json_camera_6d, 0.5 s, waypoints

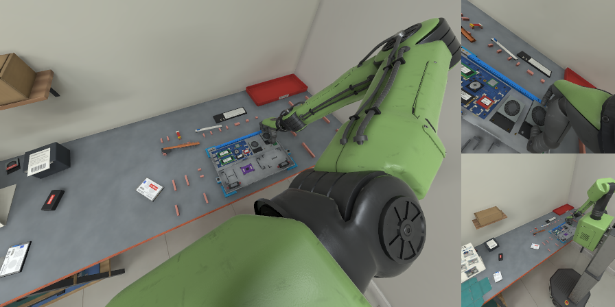R 170 -79 759, 1 58 82, -40 -75 53, 29, tips 16 17 107, 16 77 107, 6 45 63, -10 42 56. Base. Camera 661, 0 -52 -86
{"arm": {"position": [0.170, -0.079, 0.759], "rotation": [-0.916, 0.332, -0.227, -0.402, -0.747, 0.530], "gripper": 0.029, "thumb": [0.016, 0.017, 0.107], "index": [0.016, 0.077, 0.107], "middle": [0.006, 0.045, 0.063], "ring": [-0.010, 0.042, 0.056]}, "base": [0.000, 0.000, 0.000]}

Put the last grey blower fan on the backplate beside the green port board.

{"arm": {"position": [0.170, -0.064, 0.783], "rotation": [-0.915, 0.331, -0.229, -0.403, -0.747, 0.529], "gripper": 0.013, "thumb": [0.016, 0.022, 0.105], "index": [0.017, 0.071, 0.106], "middle": [0.006, 0.045, 0.063], "ring": [-0.010, 0.042, 0.056]}, "base": [0.000, 0.000, 0.000]}
